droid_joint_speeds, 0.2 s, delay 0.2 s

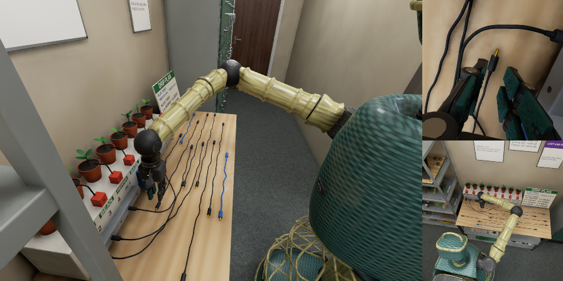R joints 105 22 68 94 -76 -73 -24, 762 29 68, 0 0 -100, 100 2 0, 25. Torso joints 563. Base. Camera 487 494 652, 13 -82 -55, -98 -17 3

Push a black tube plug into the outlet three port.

[-0.05, -0.01, -0.08, -0.01, -0.05, 0.10, 0.01, 0.80, 0.000, 0.000, 0.000, 0.00]
